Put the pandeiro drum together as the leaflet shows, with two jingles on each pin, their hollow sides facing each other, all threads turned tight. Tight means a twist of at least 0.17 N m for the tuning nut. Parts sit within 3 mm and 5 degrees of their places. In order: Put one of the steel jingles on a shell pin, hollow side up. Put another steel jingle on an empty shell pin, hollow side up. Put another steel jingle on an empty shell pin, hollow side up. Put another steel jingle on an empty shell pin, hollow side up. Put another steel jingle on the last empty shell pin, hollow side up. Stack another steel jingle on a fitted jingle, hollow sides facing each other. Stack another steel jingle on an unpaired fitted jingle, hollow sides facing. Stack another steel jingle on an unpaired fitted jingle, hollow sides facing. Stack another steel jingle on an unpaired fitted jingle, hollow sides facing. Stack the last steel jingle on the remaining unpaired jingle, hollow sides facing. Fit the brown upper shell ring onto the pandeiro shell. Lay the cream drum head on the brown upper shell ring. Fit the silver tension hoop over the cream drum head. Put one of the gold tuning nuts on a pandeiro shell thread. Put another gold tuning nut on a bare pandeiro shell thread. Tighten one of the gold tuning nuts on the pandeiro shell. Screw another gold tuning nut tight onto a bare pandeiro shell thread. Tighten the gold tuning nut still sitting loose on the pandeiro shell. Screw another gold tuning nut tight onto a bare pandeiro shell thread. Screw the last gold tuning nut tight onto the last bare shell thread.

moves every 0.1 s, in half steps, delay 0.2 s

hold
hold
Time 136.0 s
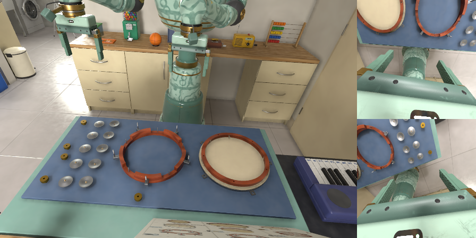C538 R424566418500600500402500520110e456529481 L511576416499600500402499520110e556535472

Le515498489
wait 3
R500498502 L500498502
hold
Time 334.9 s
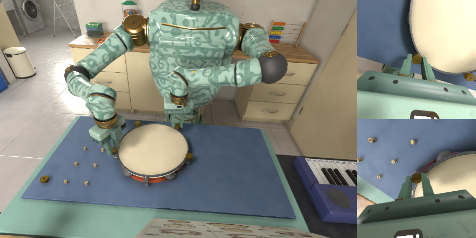C538 R449634372500600500552500585023e406591429 L506634410500600500400500493024e573557392

R500500502500612500500 L500500502500612498500e508534501
R500500500500612498500 L500500502500612500500
R500500500500612498500 L500500500500612500500
R500500500500612500500 L500500500500614500500
R500500500500612500500e496490498 L500500500500612500500e506534504
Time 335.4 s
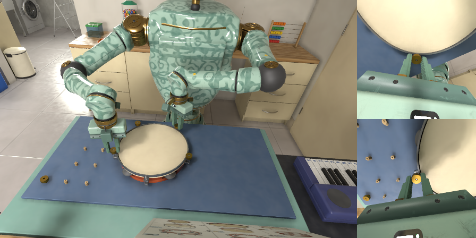C538 R449634373500600500600500503022e403587429 L506634410500600500439500579024e575565392

R500500502500612500500 L500500502500612500500
R500500502500612500500 L500500502500612500500
R500500502500612500500 L500500502500612500500e504532506
R500500502500612500500 L500500502500612498500
R500500502500610500500 L502500502500612500500
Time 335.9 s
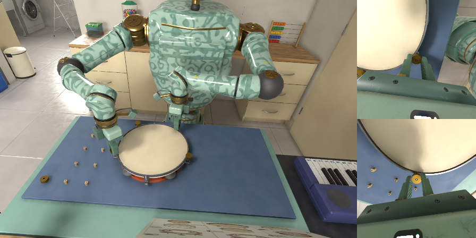C538 R449634372500600500556500417022e402583428 L506634410500600500534500594024e576572393

R500500502500612500500 L502500502500612500500e503532510
R500500502500612500500 L502500502500612500500
R500500502500608500500 L502500502500608500500
R500500502500592500500 L502502502500592498500e499528508
R500500502500576498500 L502500502500574498500
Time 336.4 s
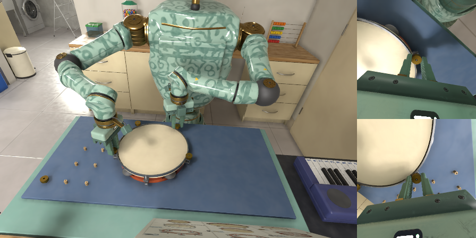C538 R449634372500600500461500408022e401579427 L506634410500600500598500521024e577580395

R500500502500566498500 L502500502500566500500
R500500502500562500500 L502502502500564500500
R500500502500562500500 L502502502500562500500
R500500502500562500500 L502502502500562498500e499520508
R500500502500562500500 L502502502500562498500
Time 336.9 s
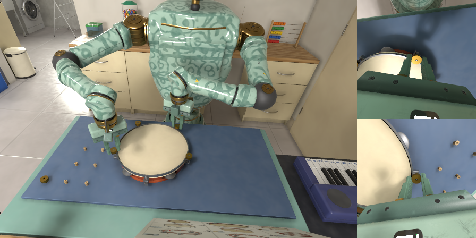C538 R449634372500600500413500451022e401576427 L506634410500600500590500457024e577585397

R500500502500562500500 L502502502500562500500
R500500502500564500500 L502502502500562500500
R500500502500562500500 L502502502500562498500
R500500502500562500500 L502502502500564498500e497520510
R500500502500562500500 L502502502500564498500
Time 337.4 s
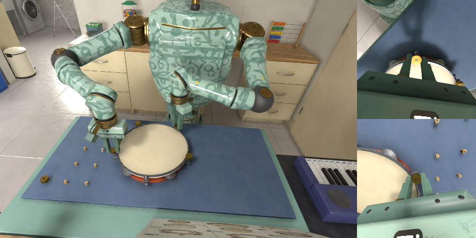C538 R449634372500600500400500506022e400574426 L506634410500600500554500416024e577590399

R500500502500564500500 L502502502500562500500
R500500502500562498500 L502502502500560500500
R500500502500546498500 L500500502500548500500e497518510
R500498500500490500500 L500500500500490500500
hold
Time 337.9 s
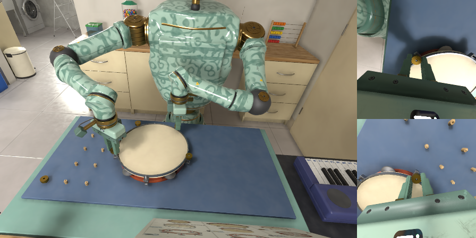C538 R449634372500600500417500556022e400572426 L506634410500600500502500400023e577594401

hold
hold
hold
R500498502500516500500 L500500502500512500500
R500498502500534500500 L500500502500526500500
R500498502500544500500 L500500502500532500500
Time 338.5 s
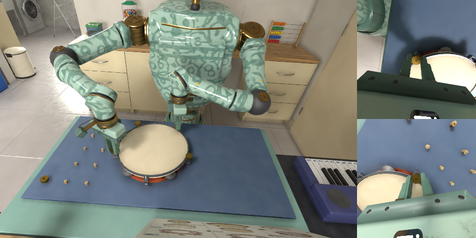C538 R449634372500600500413500549022e400572426 L506634410500600500511500401023e577594401

R500500500500542500500 L500498502500532500500
R500500500500528500500 L500498502500522500500
hold
hold
L500500502500512500500
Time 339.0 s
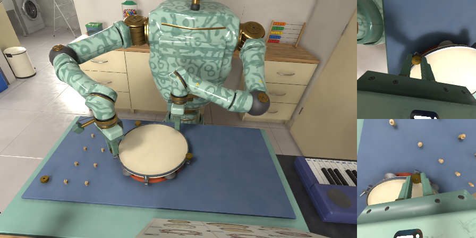C538 R449634373500600500431500572022e400571426 L506634410500600500488500401022e576595402

L500500502500520500500
L500500502500518500500
hold
hold
R500498500500502500513 L500500502500502500513
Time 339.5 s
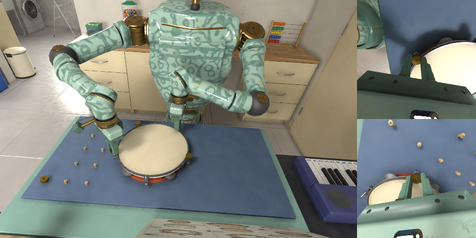C538 R449634373500600500431500573022e400571426 L506634410500600500479500402022e576596402

hold
hold
L500498500
L500494500
R500492502 L500474500
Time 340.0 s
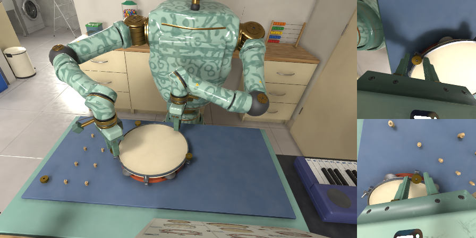C538 R449634372500600500432500573035e400571426 L506634410500600500477500403035e576596402

R500482502 L504454498500492500500
R500472502 L527456492500458500500
R498468500500498500500 L551474486500422500500e554458482
R487468493500488500500 L566490481500400500500e571466489
R473474488500476500500 L570496479500394500500e577468496
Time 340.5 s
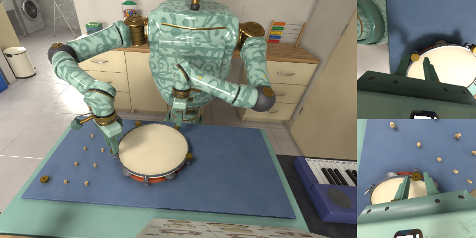C538 R449630373500600500432500573035e400570426 L509627409500600500496500400035e578588398

R457486483500466500500 L570500477500394500500
R450494478500460500500 L570500477500394500500
R446500476500456500500 L570500479500394500500
R446500476498456502500 L570498479500392500500
R446500478498456502500 L570498479500392500500e571474520
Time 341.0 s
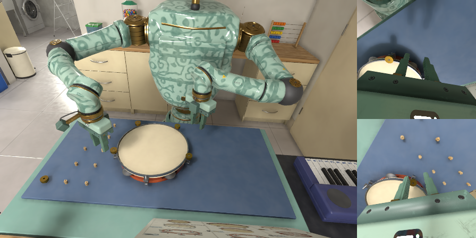C538 R440626368500600500415500553035e398568427 L527626403500600500579500439035e597580398

R446498476500456500500 L568498479502394500500e568478523
R446498476500456500500 L570498479500394500500e566476527
R446498476500456502500 L570500479500392500500
R446498478498456502500 L570500479500394500500
R448500478498456502503 L570498479500394500503
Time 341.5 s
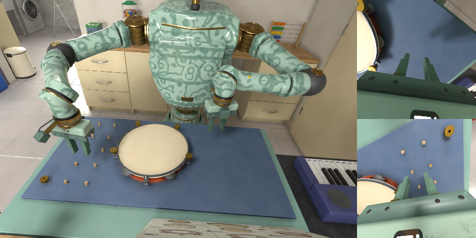C538 R425626362501600500401501516035e397570429 L545626398500600500595500531035e616573403

R446500476500456500500 L570498479500394500500
R446498476500456500503 L570498479500392500500
R448498476500456502500 L570500479500392500500
R448498476498454502500 L570500479500392500500
R450498476498458502500 L570500479500394500500
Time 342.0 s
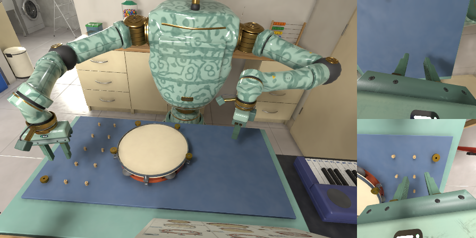C538 R411626355501600500403501476040e399571427 L563626392500600500528500596038e631566413

R454498478498462502500 L570498477500394500503
R459498483500466502500 L568498479500396500500
R467498485500472502503 L564498481500402500500
R477498488498480502500 L551500486500422500500
R485498493498486500500 L537500491500444500500
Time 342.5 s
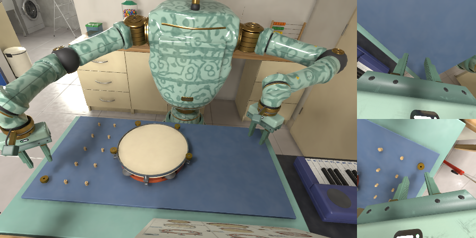C538 R399626350500600500417500444040e403572423 L581626386500600500437500578041e642562424

R490498497 L518498495500472500500
L506498498500490500500
hold
hold
R502522500
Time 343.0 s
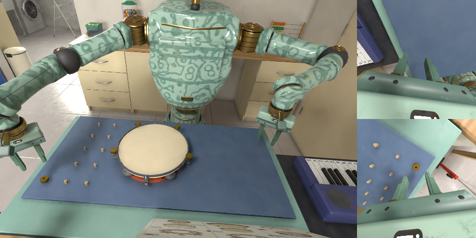C538 R396626348500600500422500437043e405571421 L588626384500600500414500552041e645561428

R504546498
R504568498
R500572500
R500564500
R500548500500500502500
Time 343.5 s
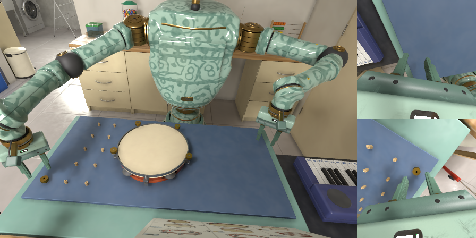C538 R397636348500600500422500437043e407575420 L588626384500600500415500552041e645561428

R500526500
hold
R500498502
R500498502500500500460
R500498502500500500460
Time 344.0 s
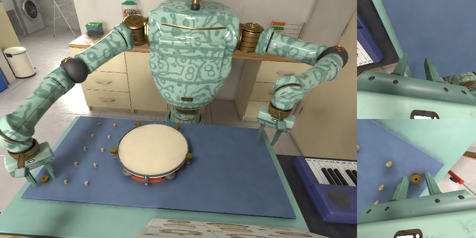C538 R397645348500600500422500437043e410579419 L588626384500600500415500552041e645561428

R500498500500500500469
hold
hold
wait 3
R500476500
R500448502
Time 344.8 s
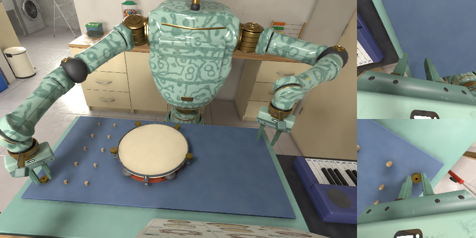C538 R397645348500600500422500437024e410579419 L588626384500600500415500552041e645561428

R504418502500496500500
R512408501500488498500
R542430499500456498500
R574464500500420500500e494492502
R594488501500400500500
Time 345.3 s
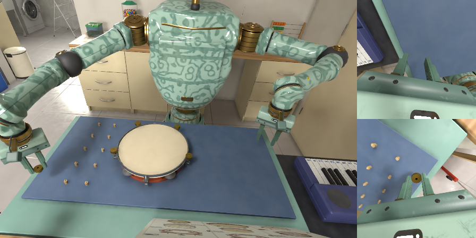C538 R398629348500600499426500432024e406574420 L588626384500600500415500552041e645561428

R598496502502396500500
R600500502502396500500
R596500499500398500500
R596498499500396498500
R596498501500396500500
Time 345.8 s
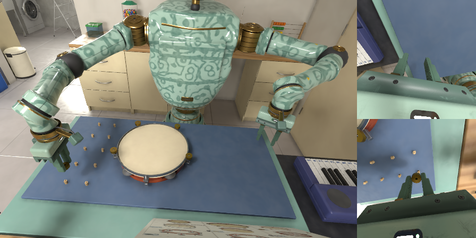C538 R422626348499600500506500400024e407575419 L588626384500600500415500552041e645561428

R594500501500398500500
R596500499500398500500
R596498499500398500500
R594498499500398500500
R596500501500398500500
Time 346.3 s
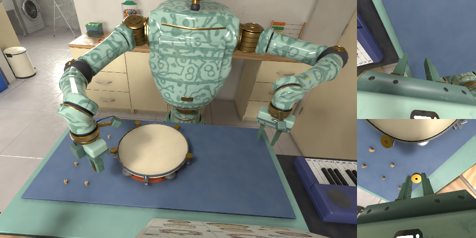C538 R447626348500600500583500445024e416579414 L588626384500600500415500552041e645561428

R594500501500400498500
R594498501500400498500
R586498499498406500500
R570498499498424500500
R548498502500446500500
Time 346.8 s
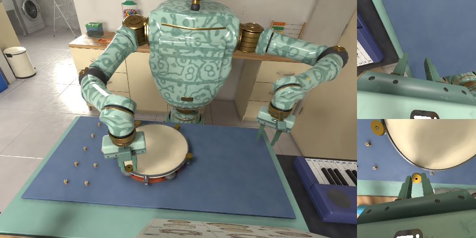C538 R472626348500600500595500532024e430583408 L588626384500600500415500552041e645561428

R524498502500472500500
hold
hold
hold
R500500498500500500500
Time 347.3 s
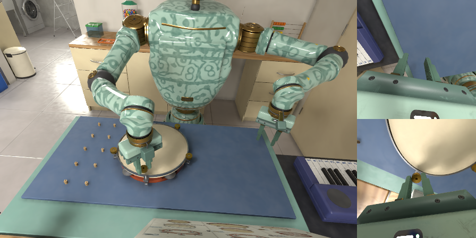C538 R480626348500600500579500562024e438584405 L588626384500600500415500552041e645561428

R504504496
R506506494
R506506494
R506506496
R502508498
R500510500
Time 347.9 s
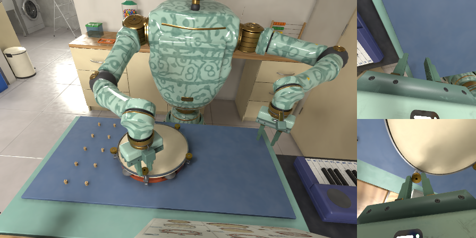C538 R481627346500600500579500562024e440584405 L588626384500600500415500552041e645561428

R500510500
R500510500
R500510502
R500510502
R500510500
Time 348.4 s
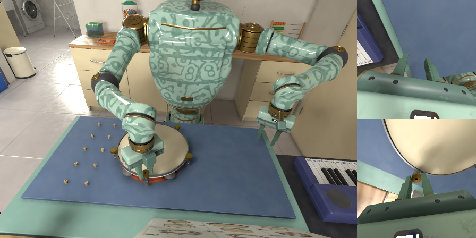C538 R482630346500600500579500562024e441585405 L588626384500600500415500552041e645561428

R500508500
R500508502
R500508502
R500506502
hold
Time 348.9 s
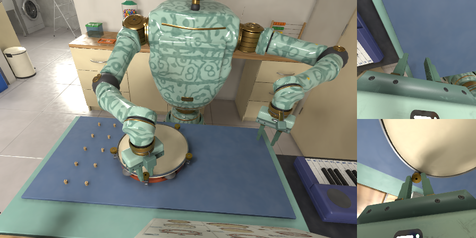C538 R482633346500600500579500562024e441587406 L588626384500600500415500552041e645561428

hold
R500502500500544500500
R500502500500588500500
R500502500500610500500
R500502500500610500500
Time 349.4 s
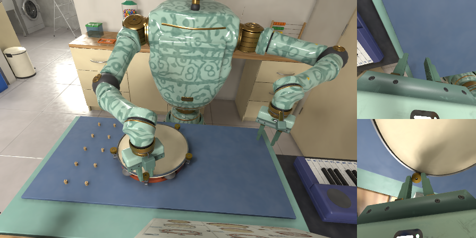C538 R482633346500600500589500545024e441587406 L588626384500600500415500552041e645561428

R500502500500610500500
R500502500500612500500
R500502500500612498500
R500502500500612498500
R502502500500612500500
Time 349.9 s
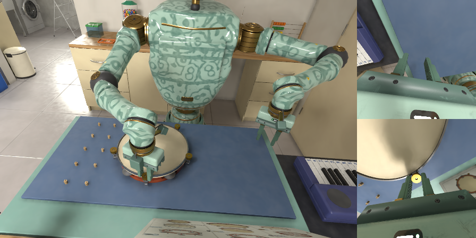C538 R482633346500600500587500451024e440585405 L588626384500600500415500552041e645561428

R502502500500612500500
R502502500500612500500
R502504500500612498500
R502504500500612498500
R502504500500612500500
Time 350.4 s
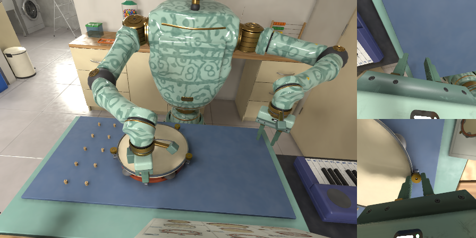C538 R482633346500600500507500400024e439582405 L588626384500600500415500552041e645561428

R502504500500612500500
R502504500500612498500
R502502500500612498500
R502502500500612498500
R502502500500612498500
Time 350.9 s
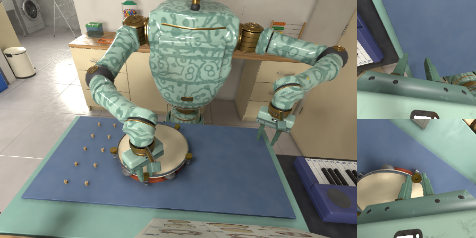C538 R482633346500600500420500439024e438580404 L588626384500600500415500552041e645561428

R502502500500612498500
R502502500500612498500
R502502500500612498500
R502502500500612498500
R502502500500612498500
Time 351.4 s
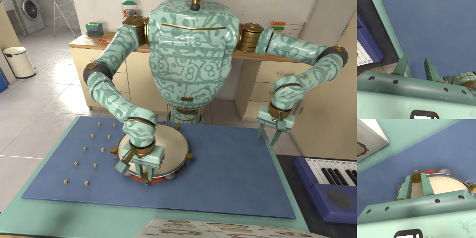C538 R482633346500600500406500533024e437576403 L588626384500600500415500552041e645561428

R502500500500612498500
R502500500500604500511
R500500500500568500500
R500500500
hold
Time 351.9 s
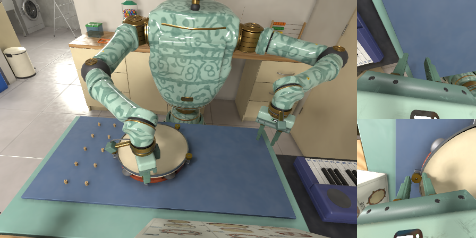C538 R482634346500600500472500596035e437573403 L588626384500600500415500552041e645561428

hold
hold
R500500500500454500500
R500500502500408500500
R500500502500384500500
R500500502500384500500
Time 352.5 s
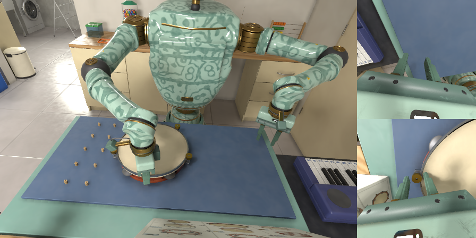C538 R482634346500600500466500594035e437573403 L588626384500600500415500552041e645561428

R500498500498382500500
R500498500500382500500
R500500500500382500500
R500500502500382500500
R500500502498384500500
